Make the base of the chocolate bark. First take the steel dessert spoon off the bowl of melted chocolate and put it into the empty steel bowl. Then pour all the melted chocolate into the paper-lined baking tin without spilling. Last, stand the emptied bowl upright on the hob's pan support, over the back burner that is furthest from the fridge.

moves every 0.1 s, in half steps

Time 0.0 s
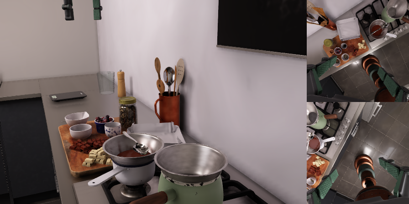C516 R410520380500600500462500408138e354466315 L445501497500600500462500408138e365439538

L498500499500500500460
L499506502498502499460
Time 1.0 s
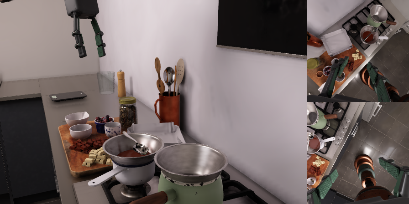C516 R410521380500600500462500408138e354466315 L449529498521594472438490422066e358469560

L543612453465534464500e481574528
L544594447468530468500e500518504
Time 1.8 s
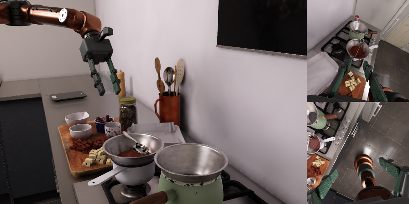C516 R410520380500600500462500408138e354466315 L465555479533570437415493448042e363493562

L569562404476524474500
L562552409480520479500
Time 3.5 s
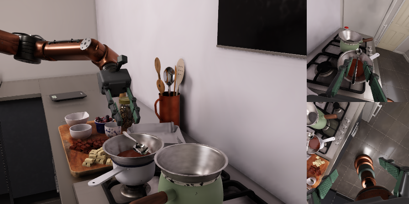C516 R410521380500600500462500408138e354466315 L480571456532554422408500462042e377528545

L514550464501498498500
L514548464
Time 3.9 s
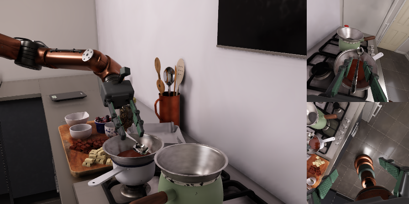C516 R410521380500600500462500408138e354466315 L482579451533554422408500461042e380533540

L510522475500498500500
L507512481
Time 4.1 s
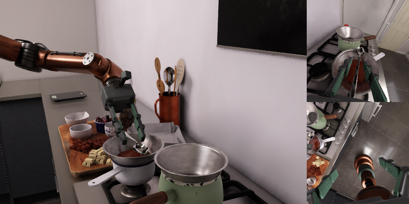C516 R410521380500600500462500408138e354466315 L483581448533554422408500461042e381535538

L504508489
L501504494
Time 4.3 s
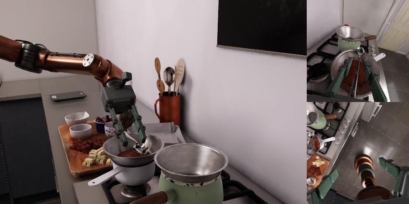C516 R410521380500600500462500408138e354466315 L484582447533554423408500461042e381535537

hold
hold
L500498500500500500460
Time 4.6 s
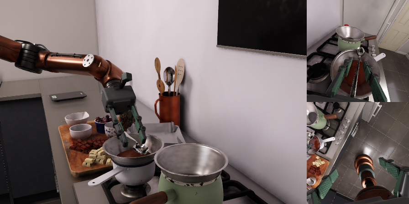C516 R410521380500600500462500408138e354466315 L484582447533554423408500461042e381536537

L500498500500500500460
L500500500500500500460
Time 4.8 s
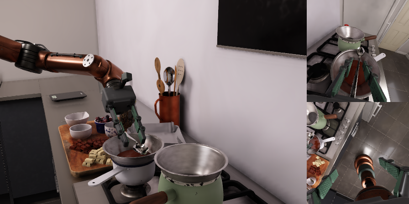C516 R410521380500600500462500408138e354466315 L484582447533554423408500461035e382536537

hold
hold
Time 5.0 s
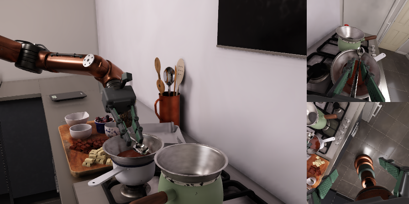C516 R410521380500600500462500408138e354466315 L484582447533554423408500461018e382536537

hold
hold
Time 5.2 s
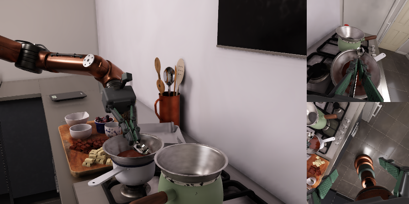C516 R410521380500600500462500408138e354466315 L484582447533554423408500461007e382536537

hold
hold
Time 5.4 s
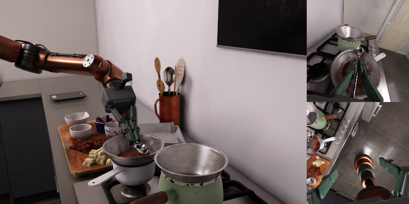C516 R410521380500600500462500408138e354466315 L484582447533554423408500461006e382536537

hold
L498498499
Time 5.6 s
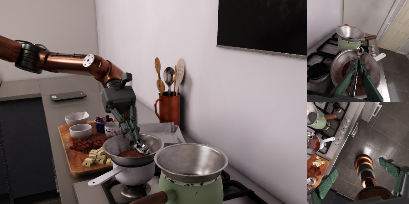C516 R410521380500600500462500408138e354466315 L484582447533554423408500461006e382536537

L498494499
L498488499
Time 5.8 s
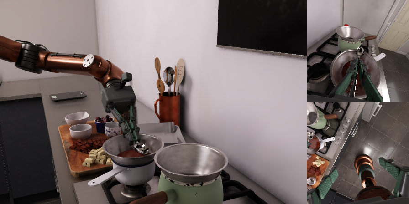C516 R410521380500600500462500408138e354466315 L484582447533554423408500461006e381536537

L501476498
L502464497
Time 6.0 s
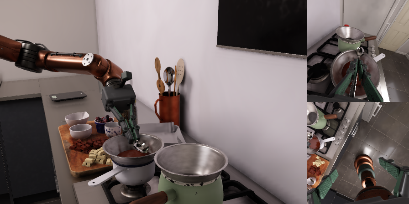C516 R410521380500600500462500408138e354466315 L484581447533554423408500461006e382535537

L505448491
L507440488
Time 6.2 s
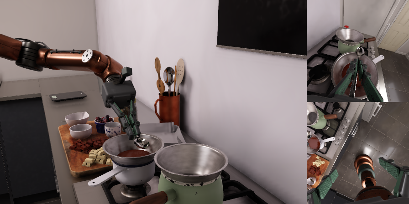C516 R410521380500600500462500408138e354466315 L484577446533554423408500461006e382533538

L509436484
L508442486
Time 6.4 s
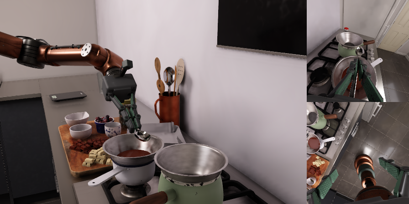C516 R410521380500600500462500408138e354466315 L485571445533554423408500461006e384531538

L505456487
L505468491
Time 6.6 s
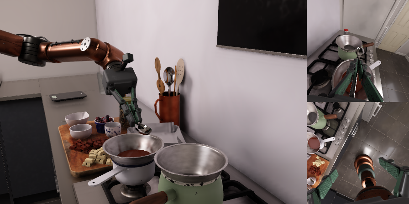C516 R410521380500600500462500408138e354466315 L486567444533554423408500461006e385529538

hold
L501492498
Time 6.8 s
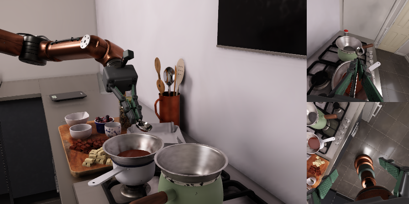C516 R410521380500600500462500408138e354466315 L486565443533554423408500461006e385528537

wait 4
L498498499
hold
hold
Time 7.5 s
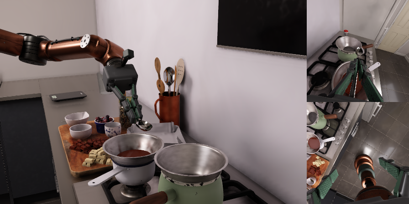C516 R410521380500600500462500408138e354466315 L486565443533554423408500461006e385528537

hold
L501498494502496501500
L505498487504490505500e510484499
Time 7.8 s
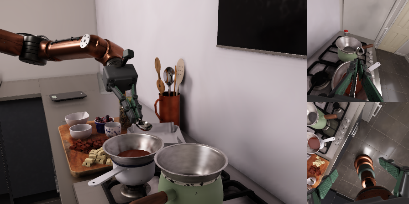C516 R410521380500600500462500408138e354466315 L486565443533554423408500460006e385528537

L514498476510480510500
L520498465514472515500
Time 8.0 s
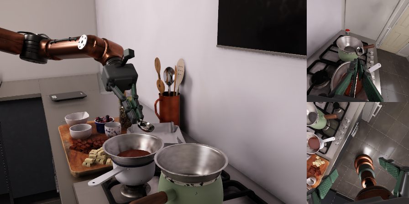C516 R410521380500600500462500408138e354466315 L487565442536557426410499456006e387526537

L526498455518464522500
L528498447519458523500
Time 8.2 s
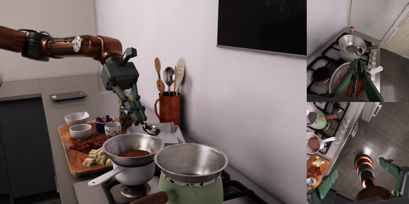C516 R410521380500600500462500408138e354466315 L490565438539563433415496447006e390524534

L532498445520454525500
L533496443521452524500
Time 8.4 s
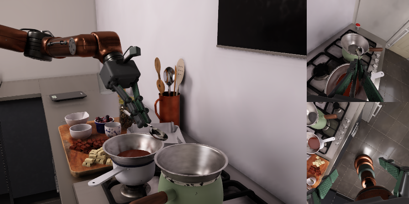C516 R410521380500600500462500408138e354466315 L492565433542570443424493436006e395524528

L534496446523452525500
L532496445523452525500
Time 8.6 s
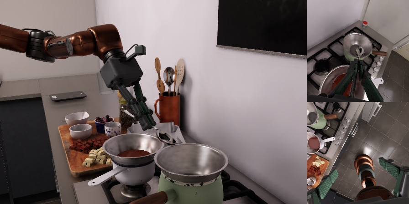C516 R410521380500600500462500408138e354466315 L495564428544577454434492425006e401524519

L532496445522452526500
L532498445522452526500
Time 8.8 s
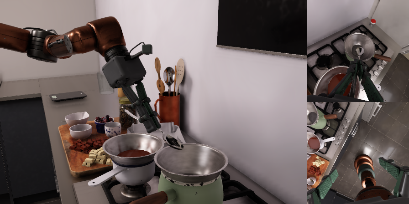C516 R410521380500600500462500408138e354466315 L499564423543583466447493416006e406522508

L531502446521456524500
L528508451520460521500
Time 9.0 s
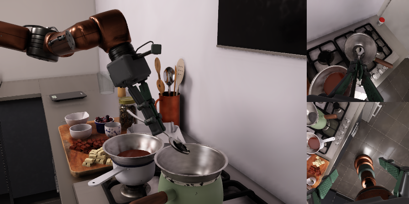C516 R410521380500600500462500408138e354466315 L502564418540589477460495409006e411519495

L526522459516468516500
L522536469511476513500
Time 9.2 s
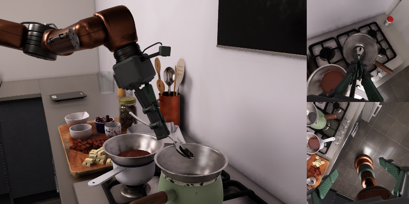C516 R410521380500600500462500408138e354466315 L504566414537592487470498405006e414517483

L520550481505486507500
L517556491502492504500
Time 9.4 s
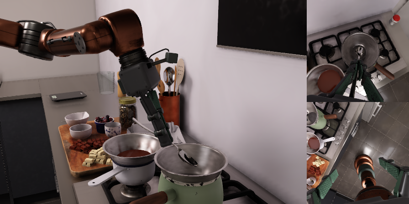C516 R410521380500600500462500408138e354466315 L506570412534593491476500403006e414516475

L513552498
L508542498
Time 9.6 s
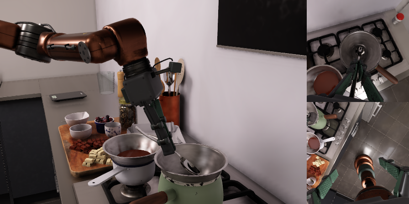C516 R410521380500600500462500408138e354466315 L507575412534594492477500403006e414517471

L504528498
L501516498
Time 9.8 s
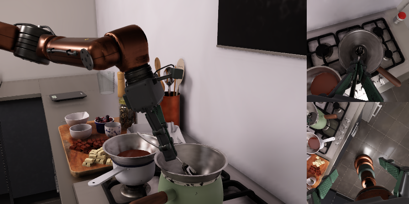C516 R410521380500600500462500408138e354466315 L508578411534594492477500403006e413518470

L502506501
hold
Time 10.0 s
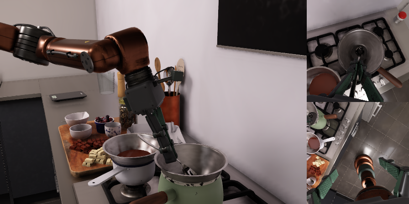C516 R410521380500600500462500408138e354466315 L508579411534594492477500403006e413519470

L500500500
L498500499
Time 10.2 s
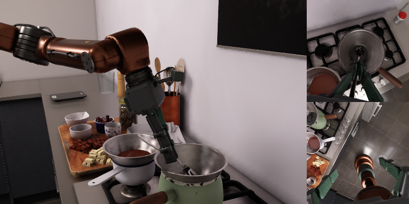C516 R410521380500600500462500408138e354466315 L508579412534594492477500403006e413519470

hold
L498500499500500500515
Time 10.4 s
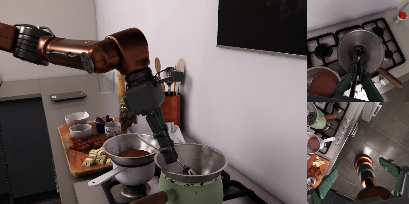C516 R410521380500600500462500408138e354466315 L508579411534594492477500403006e413519470

hold
hold
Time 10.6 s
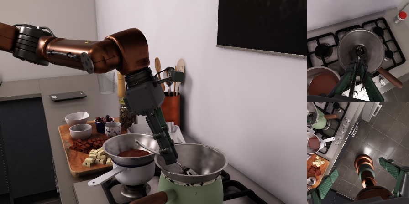C516 R410521380500600500462500408138e354466315 L508579412534594492477500403016e413519470

hold
hold
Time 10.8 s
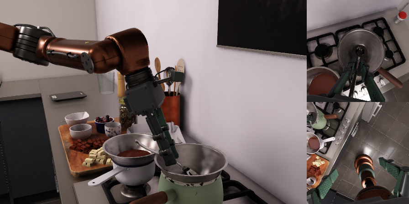C516 R410521380500600500462500408138e354466315 L508579411534594492477500403021e413519469

L500492500
L499482502
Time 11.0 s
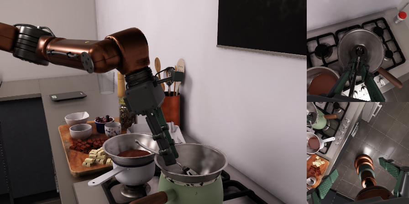C516 R410521380500600500462500408138e354466315 L508578411534594492477500403021e413519469

L499464502498500499500
L497448501496498500500
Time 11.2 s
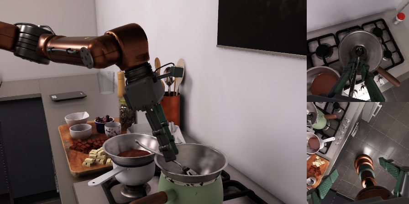C516 R410521380500600500462500408138e354466315 L508575412535593491477499403021e413518470

L495430504492494502500
L491420508486488504518e511470534
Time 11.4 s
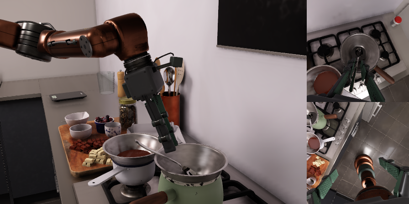C516 R410521380500600500462500408138e354466315 L508571412534593490478498402021e414516472

L482424524481482505500
L471440543475478507500
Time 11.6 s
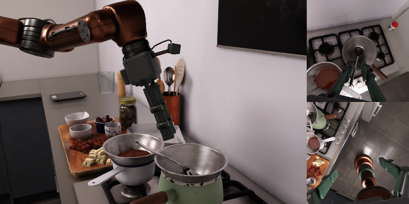C516 R410521380500600500462500408138e354466315 L506562414534593486485490402030e415514477

L453466565468474507500
L441488582464470510500
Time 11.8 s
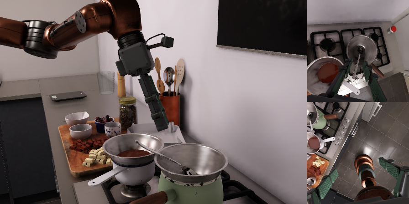C516 R410521380500600500462500408138e354466315 L503559418533592481491483402039e414516486

L432504595462468510500
L430510598460468509500
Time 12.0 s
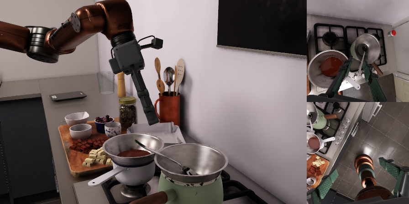C516 R410521380500600500462500408138e354467315 L496559428533590472504469405039e410521500

L427514599460468509500
L427514599460468509500
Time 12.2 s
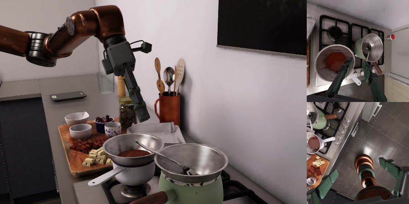C516 R410521380500600500462500408138e354467315 L490561437535587465514458410039e403526513

L428516597462468510500
L432518595463470511500e402528619
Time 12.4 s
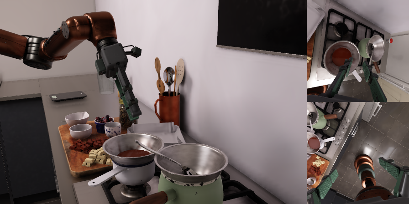C516 R410521380500600500462500408138e354467315 L484562445536583458524448418039e395530525

L435522589467474509500
L439524585472478509500
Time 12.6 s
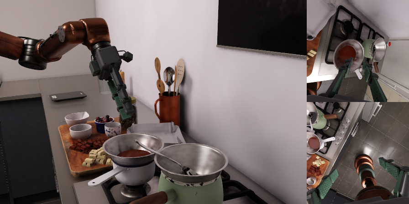C516 R410521380500600500462500408138e354466315 L478564453538580453531441425039e386532535

L442530577475480507500
L449530572480482507500
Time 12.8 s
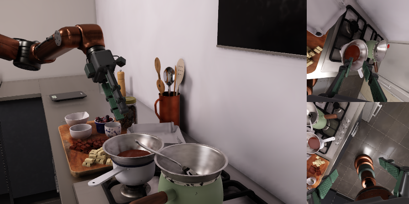C516 R410521380500600500462500408138e354466315 L473566460539577449537437432039e377534542

L454532564484486504500
L462526554486488504500
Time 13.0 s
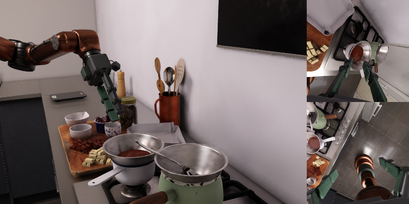C516 R410521380500600500462500408138e354466315 L470568465540575448540434436039e369535547

L470520540489492503500
L480514527492494502500
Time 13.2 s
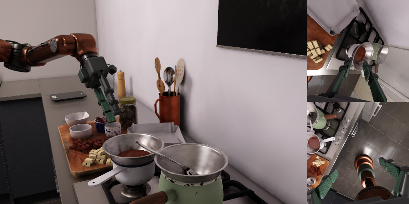C516 R410521380500600500462500408138e354466315 L466571470541573446543432441039e364536550

L488508514
hold
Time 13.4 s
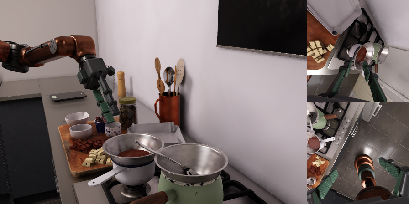C516 R410521380500600500462500408138e354466315 L466571471541573445543431442039e361537551

hold
hold
L502504497
